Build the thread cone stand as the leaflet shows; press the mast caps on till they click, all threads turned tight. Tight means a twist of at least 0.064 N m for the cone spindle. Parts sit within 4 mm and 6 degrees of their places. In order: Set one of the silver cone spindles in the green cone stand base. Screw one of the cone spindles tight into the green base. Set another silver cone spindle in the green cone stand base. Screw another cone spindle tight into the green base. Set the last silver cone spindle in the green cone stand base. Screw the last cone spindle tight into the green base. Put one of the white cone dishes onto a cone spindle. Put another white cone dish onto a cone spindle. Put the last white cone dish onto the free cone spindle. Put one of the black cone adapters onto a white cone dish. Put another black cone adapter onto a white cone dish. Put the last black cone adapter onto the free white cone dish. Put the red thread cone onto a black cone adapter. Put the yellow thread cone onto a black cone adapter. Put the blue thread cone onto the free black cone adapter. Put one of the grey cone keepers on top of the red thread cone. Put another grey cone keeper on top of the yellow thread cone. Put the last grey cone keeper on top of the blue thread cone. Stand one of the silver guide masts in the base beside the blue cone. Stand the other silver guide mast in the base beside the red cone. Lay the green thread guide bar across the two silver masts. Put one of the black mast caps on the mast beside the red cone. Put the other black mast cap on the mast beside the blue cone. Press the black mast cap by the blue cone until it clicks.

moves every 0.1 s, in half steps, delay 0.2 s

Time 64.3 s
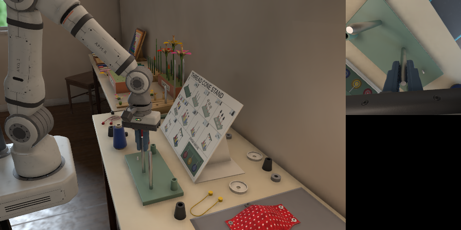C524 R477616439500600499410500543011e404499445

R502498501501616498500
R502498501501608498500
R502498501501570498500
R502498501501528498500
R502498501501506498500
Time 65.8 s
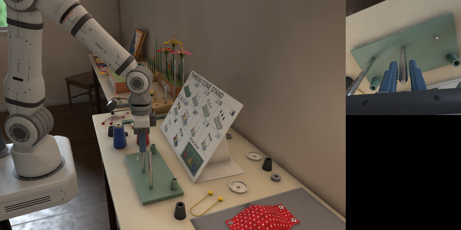C524 R477615439500600500479500598019e404499445

R500500500498384499500
R500500500498382499500
R500500500500382500500
R498500499499382502500
R500500500500384500500
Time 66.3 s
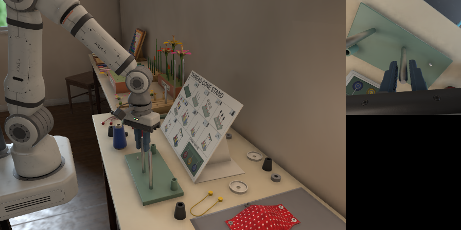C524 R477616439501600500403501524019e404499445

R500500500500384500500
R500498500500384500500
R500498500500382500500
R500500500500382500500
R500500500498382499500
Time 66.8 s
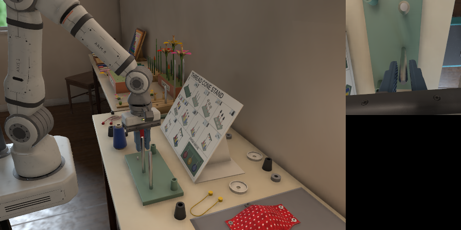C524 R477615439501600500422501438019e404499445

R500500500498384499500
R500500500498384499500
R500500500499384502500
R500500500499382502500
R500500500500382500500
